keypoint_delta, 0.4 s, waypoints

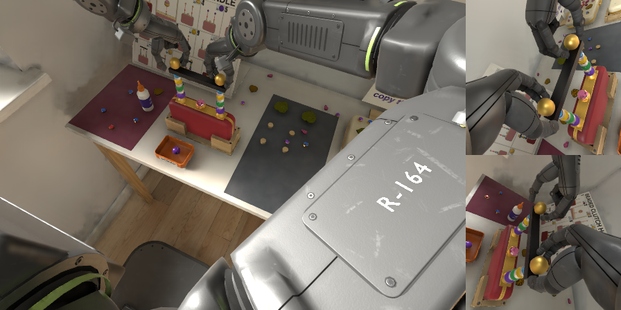R -12 387 424, 2 100 -1, -65 2 76, 33, tips 13 16 104, 20 62 105, 6 63 105, -8 34 52, -18 33 47. L -126 389 473, -2 100 -1, -88 -2 -48, 33, tips 12 -17 104, 20 -63 105, 6 -62 105, -9 -34 53, -18 -33 47. Base. Camera 644, 4 87 50, 100 -4 0

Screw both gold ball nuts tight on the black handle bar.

R502500500511501540482499461t500500500i500500500m500500500r500500503l501500501 L501499500539500480469498524t500500500i500501500m500500500r500501503l501501501 B500500500
